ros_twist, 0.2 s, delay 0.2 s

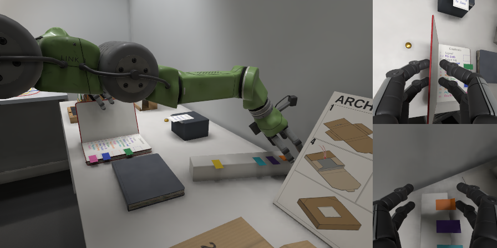R 788 -394 81, 56 -32 -77, -59 -80 -9, 75, tips 18 -45 147, 18 46 147, -18 46 147, -18 -47 147. L 529 183 137, 39 -37 -85, -27 -92 28, 15, tips 18 15 147, 18 -15 146, -18 -15 146, -18 15 146. Base. Camera 131 -619 379, 67 65 -35, 70 -71 2

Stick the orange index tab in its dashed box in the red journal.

right_twist: {linear: {x: -0.008, y: -0.013, z: -0.003}, angular: {x: 0.01, y: -0.03, z: 0.00}}
right_gripper: {position: 0.060}
right_thumb: {thumb_x: 0.000, thumb_y: 0.012, thumb_z: 0.000}
right_index: {index_x: 0.000, index_y: -0.021, index_z: 0.000}
right_middle: {middle_x: 0.000, middle_y: -0.019, middle_z: 0.000}
right_ring: {ring_x: 0.000, ring_y: 0.014, ring_z: 0.000}
left_twist: {linear: {x: 0.000, y: 0.000, z: 0.000}, angular: {x: 0.00, y: 0.00, z: 0.00}}
left_gripper: {position: 0.014}
left_thumb: {thumb_x: 0.000, thumb_y: 0.000, thumb_z: 0.000}
left_index: {index_x: 0.000, index_y: 0.000, index_z: 0.000}
left_middle: {middle_x: 0.000, middle_y: 0.000, middle_z: 0.000}
left_ring: {ring_x: 0.000, ring_y: 0.000, ring_z: 0.000}
cmd_vel: {linear: {x: 0.000, y: 0.000}, angular: {z: 0.00}}
